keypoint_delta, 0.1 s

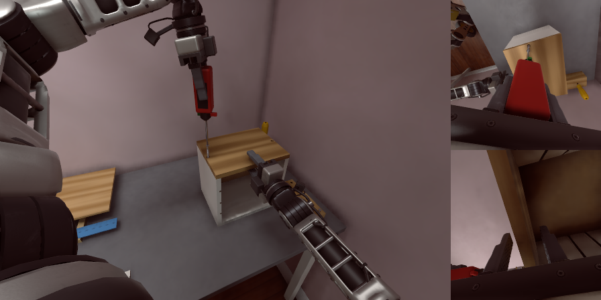R 78 368 463, -40 0 92, 0 100 0, 45. L -50 156 474, 17 99 -2, 12 0 99, 42. Base. Head 39 35. Camera 1360, 0 58 82, 100 0 0

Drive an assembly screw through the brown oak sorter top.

R499499502501501501501501501 L500499500499500489501500509 B500500500 E500500
